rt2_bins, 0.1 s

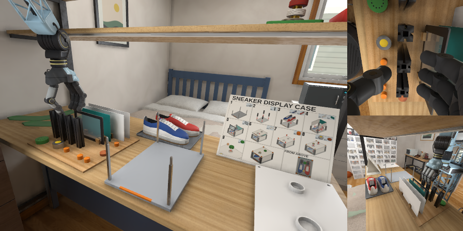R 529 352 185, 6 2 -100, 98 21 6, 42, tips 0 -34 175, 30 31 178, 0 32 178, -30 32 178. Base. Camera 259 -483 421, 73 61 -31, 65 -76 6

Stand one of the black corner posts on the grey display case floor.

0 128 128 121 128 128 128 184 128 128 128 128 128 128 128 128 128 128 128 128 128 128 128
